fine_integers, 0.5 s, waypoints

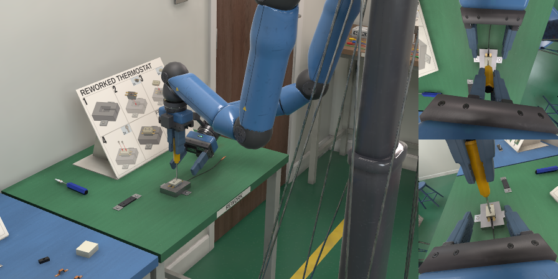R 435 81 62, 0 91 -42, 100 0 0, 66. L 438 115 136, 0 0 -100, -99 14 0, 17. Base. Camera -571 1480 916, 50 -76 -41, -84 -55 1
43534,8141,6174,-15195,-15270,-9684,6554,43827,11453,13550,20570,-23713,-50,1663,0,0,0

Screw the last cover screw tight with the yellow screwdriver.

43552,8146,6172,-15207,-15290,-9667,6554,43803,11487,13319,6631,-30686,-3,0,15,0,0
